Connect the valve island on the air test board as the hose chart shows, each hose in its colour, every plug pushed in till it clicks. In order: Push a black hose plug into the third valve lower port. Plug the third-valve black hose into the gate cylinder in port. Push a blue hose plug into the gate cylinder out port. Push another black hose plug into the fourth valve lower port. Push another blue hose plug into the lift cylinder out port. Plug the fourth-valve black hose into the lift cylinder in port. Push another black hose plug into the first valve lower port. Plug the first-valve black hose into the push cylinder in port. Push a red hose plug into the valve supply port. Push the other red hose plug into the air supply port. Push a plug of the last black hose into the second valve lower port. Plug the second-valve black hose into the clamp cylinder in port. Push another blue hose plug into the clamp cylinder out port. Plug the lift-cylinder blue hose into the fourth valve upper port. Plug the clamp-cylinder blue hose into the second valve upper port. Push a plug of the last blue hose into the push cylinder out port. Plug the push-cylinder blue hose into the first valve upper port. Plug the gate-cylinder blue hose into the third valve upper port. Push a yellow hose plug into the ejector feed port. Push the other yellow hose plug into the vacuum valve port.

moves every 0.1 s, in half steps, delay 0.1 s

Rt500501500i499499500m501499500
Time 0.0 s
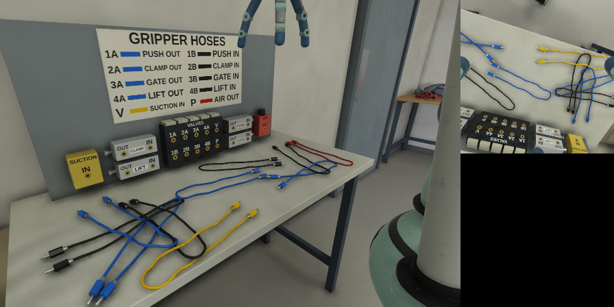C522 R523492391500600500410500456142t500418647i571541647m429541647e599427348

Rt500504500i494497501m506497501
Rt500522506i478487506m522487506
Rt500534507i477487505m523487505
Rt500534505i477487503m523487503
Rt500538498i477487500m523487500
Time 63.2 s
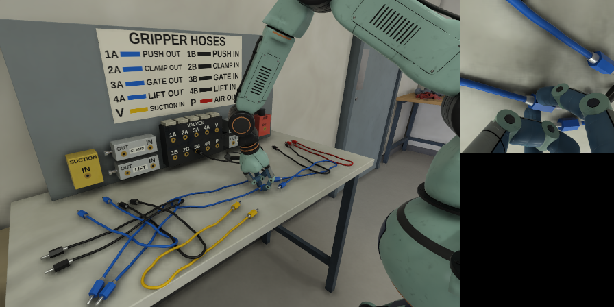C522 R525599425528594517580467550019t500528603i512501643m488501643e545465392

Rt500500499
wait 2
R500488500
R501474502
R501466502
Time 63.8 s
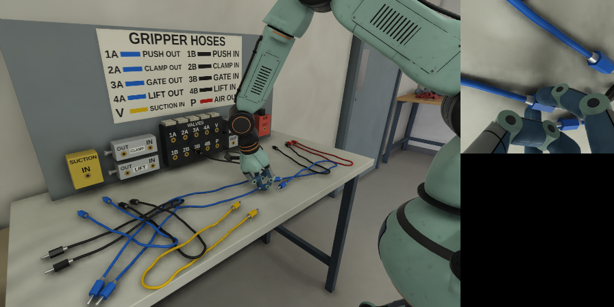C522 R525598425528594517580467550019t500528602i512501643m489501643e545464392

R500464500
R500476500
hold
hold
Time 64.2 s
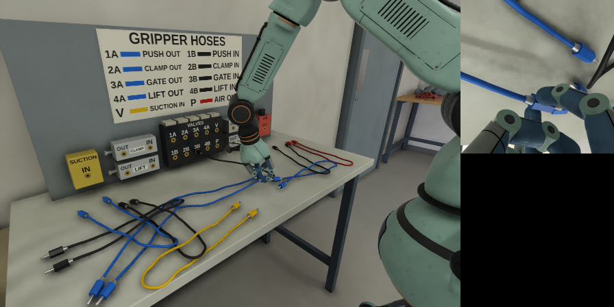C522 R525591425528594517580467550019t500528602i512501643m489501643e548460390

hold
R501474502
R501444504500498500500
R505418509502492499500
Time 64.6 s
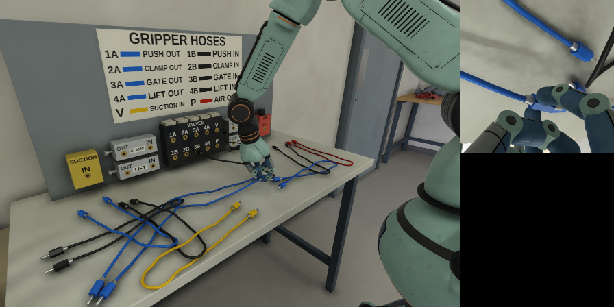C522 R524589425528594517580467550019t500528602i512501643m489501643e549458390

R508402510501484497500
R504388507503476495500
R502382499504470492500
R498382494506466492500
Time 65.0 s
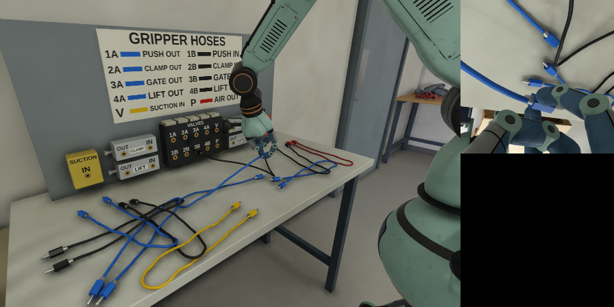C522 R525568427527594522573465558019t500529602i512501643m489501643e560446383

R495380491508462491500
R497382490508462493500
R496380489508464493500
R498380488508464493500
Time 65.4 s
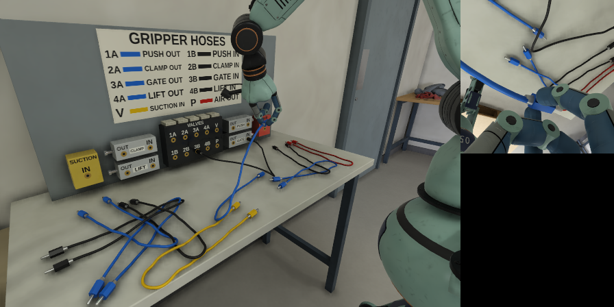C522 R525542426524591534553458574018t500528602i512501643m489501643e574436373

R498382486509466495500
R499382485509468495500
R499382484507470496500
R501382483508470498500
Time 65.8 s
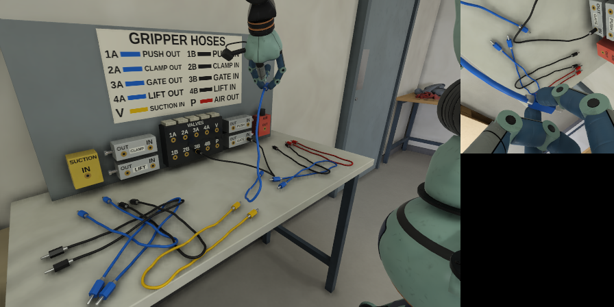C522 R524516423516587546530451582018t500529602i512501643m489501643e589429364

R501384483510470497500
R503384482516470497500
R503382482520472498500
R510384484525476498500
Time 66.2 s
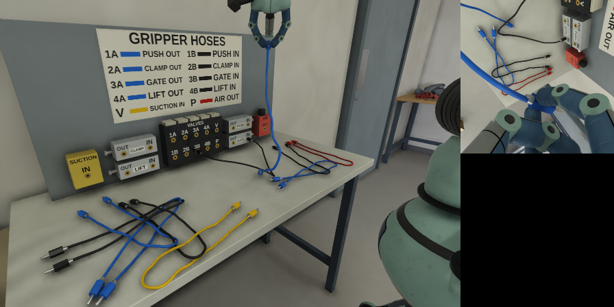C522 R524489419506583556509444582018t500528602i512501643m489501643e602427359

R523400493523482499500
R550460517506500500500
R571528542489520499500
R574566552479530501500
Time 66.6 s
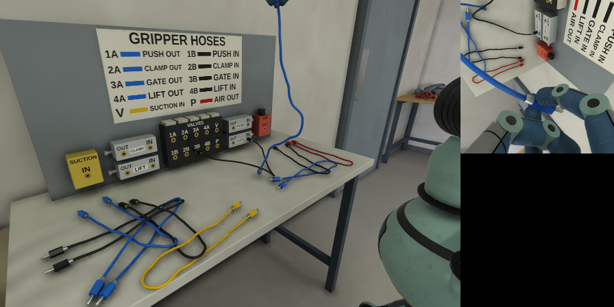C522 R530470419500575566500434575018t500528602i512501643m489501643e614427356

R569580549477532501500
R565588550480528502500
R559590552484518503500
R555592552490504501500
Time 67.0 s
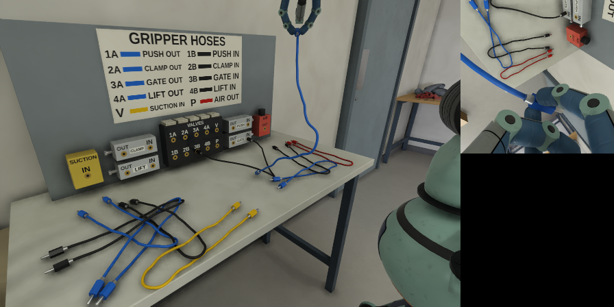C522 R546487430511584552518446582018t500529602i512501643m489501643e613427352

R551594553496492501500
R547596554498488501500
R543598553498486501500
R537600555498486501500
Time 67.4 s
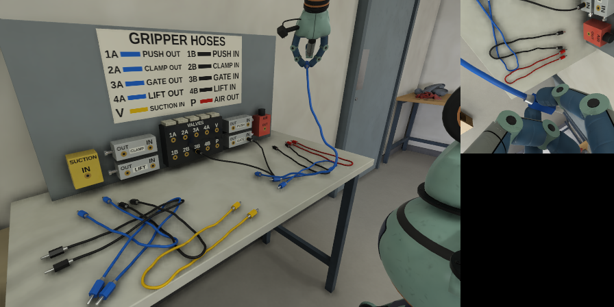C522 R558508441510587548517451586018t500528602i512501643m489501643e608426351

R529602556498482501500
R514602556498468501500
R501600554498456501500
R490586545498454501500
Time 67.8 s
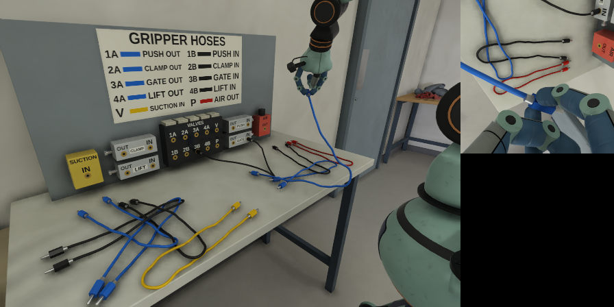C522 R564530453502588547503453588018t500528602i512501643m489501643e599428361

R483574539498456501500
R480560536498462501500
R479552532498466501500
R475548527498468501500
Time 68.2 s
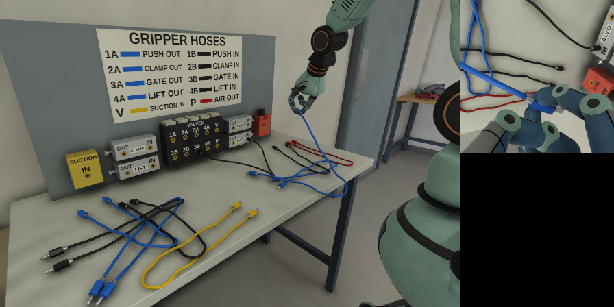C522 R561546463488589543476455586018t500528602i512501643m489501643e592432376

R473546528500468500500
R461554534497468499500
R448564540495468497500
R431568546495478497500
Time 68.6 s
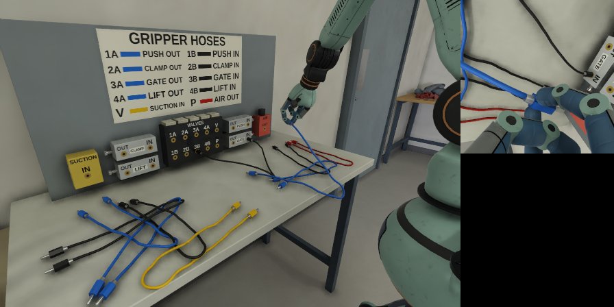C522 R555558469479590538456457579018t500528602i512501643m489501643e588438390

R418568546495488497500
R410566546494492496500
R406564546496494495500
R407564543497494497500
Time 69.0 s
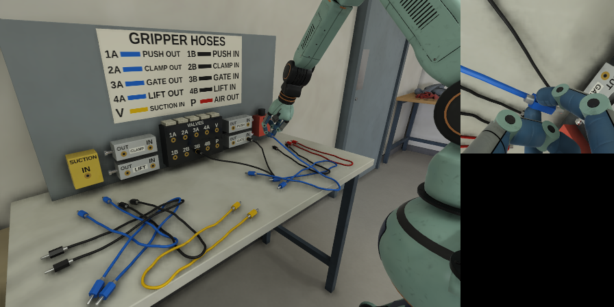C522 R538573480478593530445462575018t500529602i512501643m489501643e577452406

R416562538497494499500
R449538523
R481512506
R497498499
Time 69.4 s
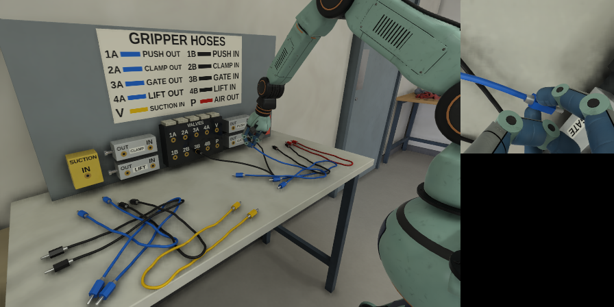C522 R522585488479594527442466574018t500528602i512501643m489501643e567467415

hold
hold
R469520514500498500500
R442536529503496501500
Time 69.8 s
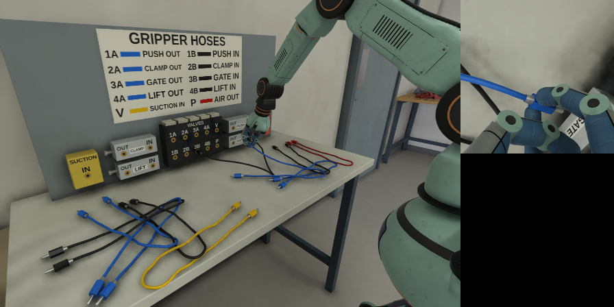C522 R522585488478594528442465574018t500529602i512501643m489501643e566467415

R439534533
R452520528
R475510514
hold
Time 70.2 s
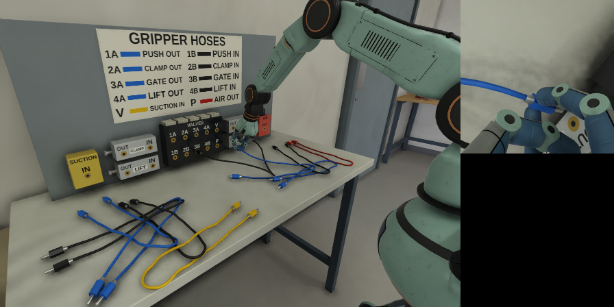C522 R510591494477593528441464572018t500528602i512501643m489501643e560478420

hold
hold
R501492510
R501486521
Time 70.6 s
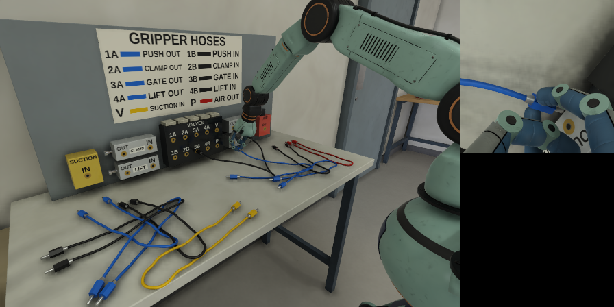C522 R509592495477593528441464572018t500528602i512501643m489501643e560479420

R502488525
R501494523
R501498515
hold
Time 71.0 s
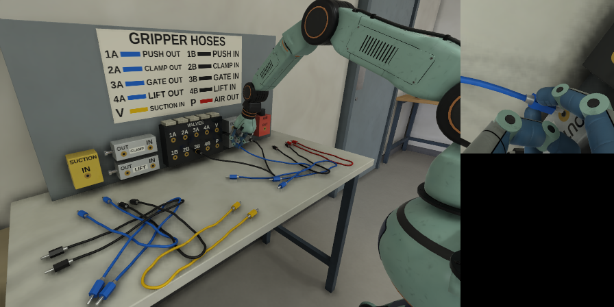C522 R509589500477593528441464572018t500529602i512501643m489501643e561481421

hold
hold
hold
R499502504
R498504507
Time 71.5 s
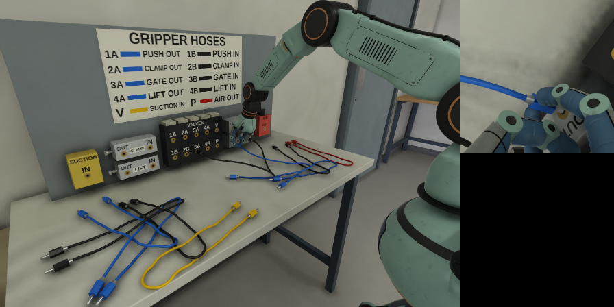C522 R509589500477593528441464572018t500528602i512501643m489501643e561481422

R498504507497502499500
R500504506
R499502504500500500500
R499502504
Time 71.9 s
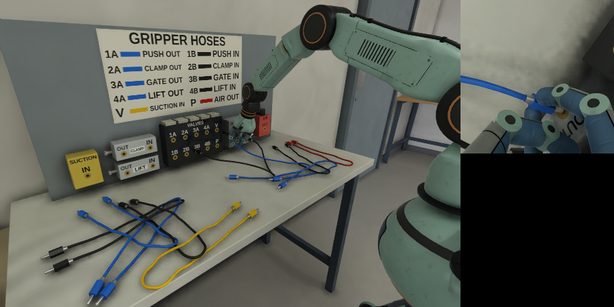C522 R509590502478594527441465573018t500529602i512501643m489501643e560484422

R499502504
hold
R499502504
R499502504
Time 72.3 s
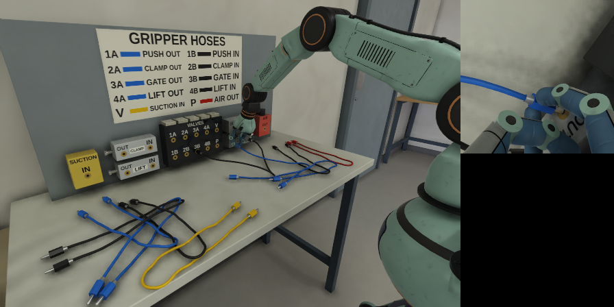C522 R509591503477593527441465573018t500528602i512501643m489501643e560484423

R499500498
hold
hold
hold
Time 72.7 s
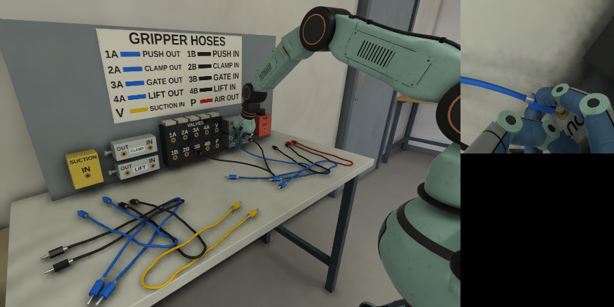C522 R509591502477593528441464573018t500528602i512501642m489501643e560484423

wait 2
R499496503503500501500
R497492503505500503500
R499490503506500506500
R498490501506500506500
